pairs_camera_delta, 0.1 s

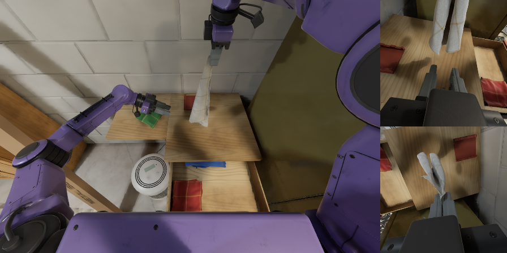R 84 -232 446, -1 40 91, 0 -91 40, 6. L -117 -83 654, 88 28 39, 0 82 -58, 27. Base. Head 0 54. Camera 1530, 0 -58 -81

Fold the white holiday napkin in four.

R: position x=+0 y=+0 z=+0 grip=-2 | head pan=+0.0 tilt=-0.1
